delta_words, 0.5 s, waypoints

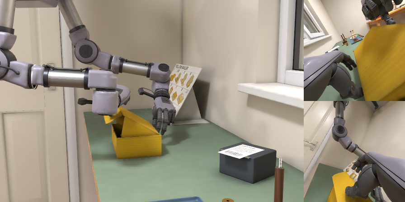R -138 213 1229, -7 65 76, 25 -73 64, 52, tips 16 14 124, 24 80 125, 5 80 126, -11 40 66, -27 37 60. L 15 324 1304, -17 95 -27, -28 21 94, 62, tips 15 -8 124, 24 -85 125, 5 -85 125, -11 -40 66, -27 -38 59. Base. Camera 1180, 0 16 99, 100 1 0

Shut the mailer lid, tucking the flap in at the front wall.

R right 9 down 16 tipaway 4 tipright 1 open 1t498498501i500499501r500500500l500500500 L right 0 open 1t500500500i500500500m500500500r500500500l500500499 B500500500
